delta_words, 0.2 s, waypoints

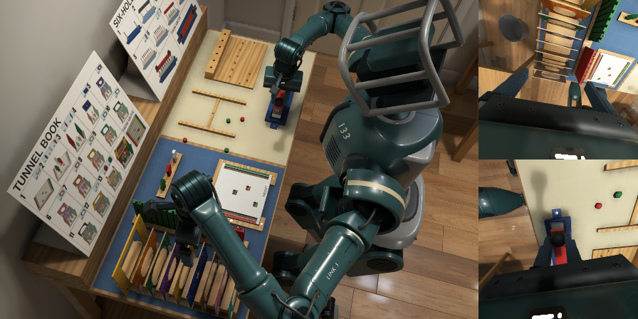R 172 1170 973, -1 100 -1, -99 0 16, 25. L -54 983 426, 1 100 0, 26 0 97, 110. Base. Camera 2067, 3 84 54, 100 -4 0

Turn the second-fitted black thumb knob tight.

R left 1 near 1 cw 5 close 25 L right 1 down 1 away 1 tipleft 1 B501500500
